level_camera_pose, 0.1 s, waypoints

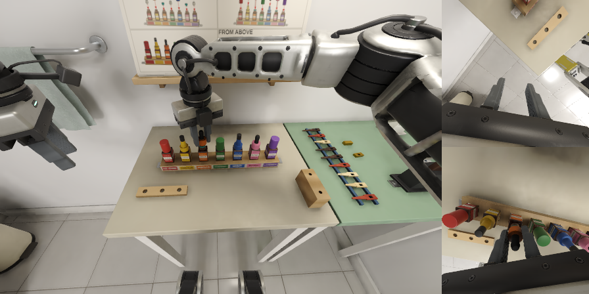R -54 284 315, 0 100 0, 87 0 49, 24. L -311 221 198, 0 100 0, 54 0 -84, 39. Base. Head 0 45. Camera 393, 0 71 71, 100 0 0
R486571329500600500587500549024 L422555299500600500554500416039 B500500500 E500500

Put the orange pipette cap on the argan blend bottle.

R486571329499600500600501501000 L422555299500600500554500416040 E497499
